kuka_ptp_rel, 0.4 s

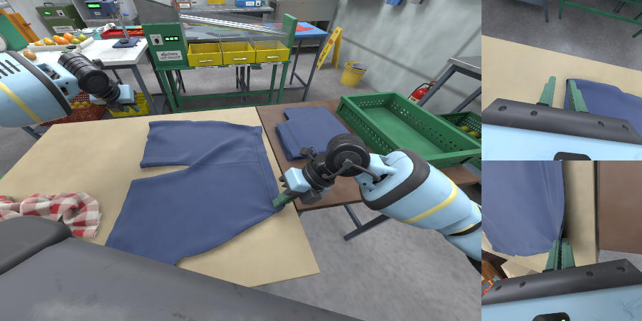R joints 93 34 -68 111 -90 80 48, 424 -42 27, -19 46 -87, 34 -80 -50, 4. L joints 126 67 -97 85 65 -63 -134, 640 535 108, 53 25 -81, 38 -92 -4, 25. Torso joints 347. Base. Camera 209 17 443, 63 14 -76, 22 -98 0

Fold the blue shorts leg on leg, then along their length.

R: GRIP(5.3)
L: PTP_REL {A1 -5.98, A2 -5.30, A3 -0.47, A4 -4.53, A5 -2.65, A6 6.11, A7 4.11}
